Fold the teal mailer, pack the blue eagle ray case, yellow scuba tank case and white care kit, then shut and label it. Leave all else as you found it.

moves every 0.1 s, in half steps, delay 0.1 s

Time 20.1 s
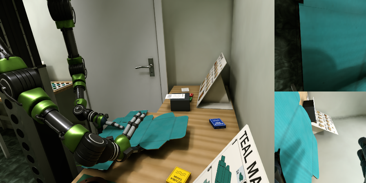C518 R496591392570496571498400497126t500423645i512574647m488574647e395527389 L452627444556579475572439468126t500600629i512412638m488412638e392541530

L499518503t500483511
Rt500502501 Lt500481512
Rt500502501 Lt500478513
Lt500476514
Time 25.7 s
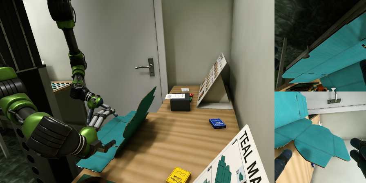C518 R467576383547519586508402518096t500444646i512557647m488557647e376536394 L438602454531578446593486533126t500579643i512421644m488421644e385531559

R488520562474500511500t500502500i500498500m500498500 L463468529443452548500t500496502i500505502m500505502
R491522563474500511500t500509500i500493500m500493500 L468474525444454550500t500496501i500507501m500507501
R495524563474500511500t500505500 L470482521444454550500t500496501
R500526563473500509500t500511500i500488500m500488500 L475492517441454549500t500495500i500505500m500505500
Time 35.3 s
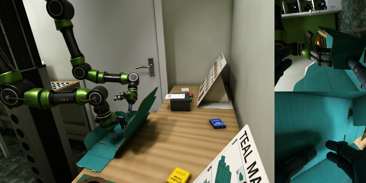C518 R470607426538576552525437574015t500486643i512518647m488518647e369540414 L468590457458514411525597503100t500559645i512442647m488442647e405541516

L438520459
L452514479
L473508491
hold
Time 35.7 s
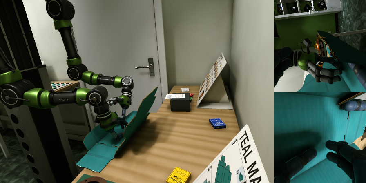C518 R470607426538576552525437574015t500486644i512518647m488518647e369540414 L458593450458514410525597504100t500559645i512442647m488442647e398542516

hold
L524496508
L558486523
L586482543499500498500
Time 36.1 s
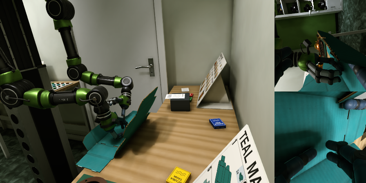C518 R470607426538576552525437574015t500486644i512518647m488518647e369540414 L461592452458514410525597503100t500559645i512442647m488442647e399542516

L597484557496500493500
L599492565494500487500
L603498565490500480500
L607506554489500478500
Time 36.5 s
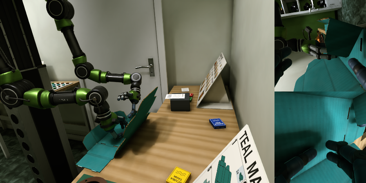C518 R470607426538576552525437574015t500486643i512518647m488518647e369540414 L476590461459513410530595501100t500559645i512442647m488442647e410541515

L610510538490500476500
L611512508491500478500
L612512478492500479500
L578518446495500485500
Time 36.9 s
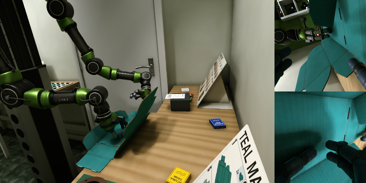C518 R470607426538576552525437574015t500486643i512518647m488518647e369540414 L494592467460512409542590494100t500559645i512442647m488442647e427536517

L527526422
L475518439502498499500
R491526500 L445492478504498503500
L430470503508498512500
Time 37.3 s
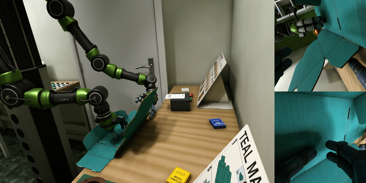C518 R470607426538576552525437574015t500486643i512518647m488518647e369540414 L499595456461513409546588492100t500559645i512442647m488442647e438532514

L425462501511498522500
L425470479513500527500
L429484455510500524500
L443502434506502517500
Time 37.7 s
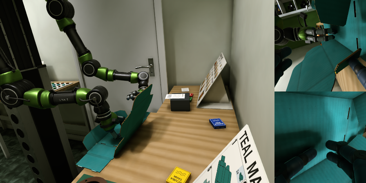C518 R470607426538576552525437574015t500486643i512518647m488518647e369540414 L485589454460515409535594500101t500560645i512442647m488442647e419539514

L459514422
L485522420
L505524428t500498501
L513520449t500499500
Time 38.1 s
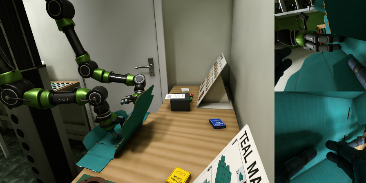C518 R470607426538576552525437574015t500486644i512518647m488518647e369540414 L480591443459514410531595500100t500559645i512442647m488442647e418539512

hold
hold
hold
L497492526
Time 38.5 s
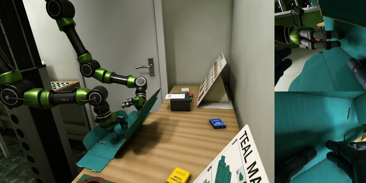C518 R470607426538576552525437574015t500486643i512518647m488518647e369540414 L481593438459513410531595500099t500558646i512442647m488442647e421538509

L491478564t500501500
L485476601501500502500
L482486618502500504500
L484498595t500501500
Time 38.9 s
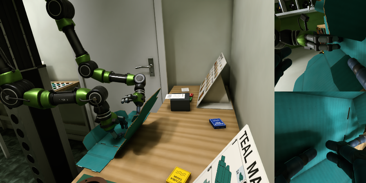C518 R470607426538576552525437574015t500486643i512518647m488518647e369540414 L480590450459514410531595501100t500559646i512442647m488442647e417539512

L492502555
hold
hold
hold
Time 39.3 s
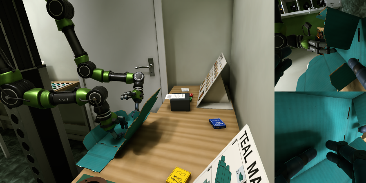C518 R470607426538576552525437574015t500486643i512518647m488518647e369540414 L478590460459514410530596501100t500559646i512442647m488442647e414540515

hold
hold
R495486498 L510488529502500499500t500499500i500501500m500501500
R496448497 L517474552506498499500t500494501i500504501m500504501
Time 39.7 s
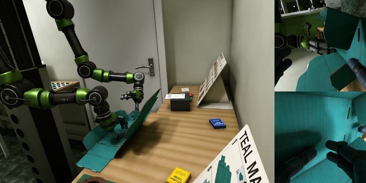C518 R470606426538576552525437573018t500483645i512518647m488518647e369540414 L478590461459514410530596501100t500559646i512442647m488442647e414540515

R498412496 L513462536516496497500t500495500i500504500m500504500
R492398493502500499500t500473499i500504500m500504500 L498458496525494492500t500496500i500508500m500508500
R472414474507498496500t500505499 L485458461530494490500t500497499i500503499m500503499
R442450450513496496500t500501499i500506500m500506500 L479462448532494489500t500493500i500506500m500506500
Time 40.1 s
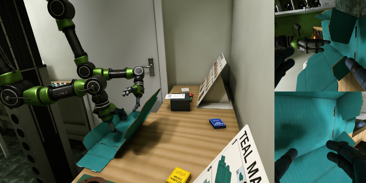C518 R470593425537577552526437573054t500448648i512520647m488520647e368541414 L481584464461524411532594512089t500554646i512448647m488448647e412541516

R422482431518494496500t500499499i500499499m500499499 L477470444533494490500t500496500
R414496424522492494500t500495497i500509500m500509500 L476478443531492491500t500492500i500509500m500509500
R413502422522494494500t500505498 L476490443531492491500t500498500i500501500m500501500
R412502425522494494500t500508498i500513500m500513500 L474500442529494490500t500491500i500506500m500506500
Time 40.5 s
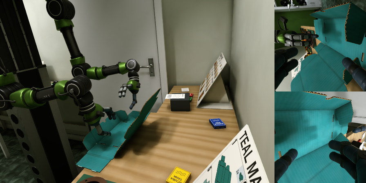C518 R457588414537570561522429567058t500450646i512525646m488525646e358542414 L477580455467543416536588531075t500547646i512455647m488455647e405541515

R412504430521494492500t500511500i500508500m500508500 L473510440527494491500t500494500i500506500m500506500
R412504434521494492500t500499500i500503500m500503500 L472518438525494492500t500488500i500512500m500512500
R414506442521496492500t500498500i500502500m500502500 L475528439525494492500t500488500i500512500m500512500
R416506452522496491500t500498500i500504500m500504500 L477536440525496492500t500488500i500512500m500512500
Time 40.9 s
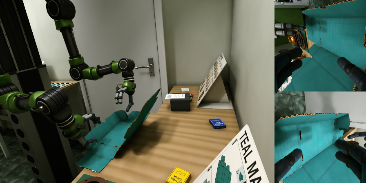C518 R443589402538559571516420558059t500458646i512534646m488534646e350542416 L473582444473558423539579547057t500537646i512463647m488463647e402542514

R421510465523496489500t500498500i500510500m500510500 L481546443523496493500t500496500
R424512477523496489500t500499500i500508500m500508500 L487554446523496493500t500493498i500506499m500506499
R431516496524496486500t500493500i500511500m500511500 L497566453521496492500t500496500i500503500m500503500
R439516512526498485500t500497500i500504500m500504500 L506572462519496493500t500495500i500505500m500505500
